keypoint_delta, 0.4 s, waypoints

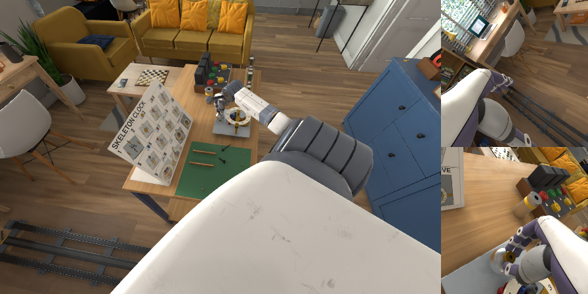R -2 636 681, 0 100 0, -40 0 92, 14, tips 15 29 124, 24 59 125, 6 57 125, -10 40 66, -21 39 60. L -477 245 113, 0 100 0, 78 0 -62, 96, tips 15 12 123, 21 -106 124, 4 -106 125, -13 -107 122, -28 -104 102. Base. Head -52 55. Camera 738, 0 82 57, 100 0 0

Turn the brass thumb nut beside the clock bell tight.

R500502498494501513508501488t503527490i498488495m498487494r500500495l501500496 L500500500 B500500500
